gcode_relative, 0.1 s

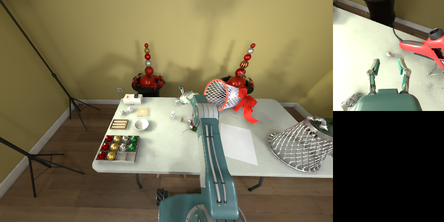R 822 49 81, 64 31 -70, 43 -90 0, 40. Base. Head 0 45. Camera 25 155 746, 71 0 -70, 0 -100 0

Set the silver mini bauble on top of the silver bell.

G91 G1 X3.9 Y1.7 Z-5.0
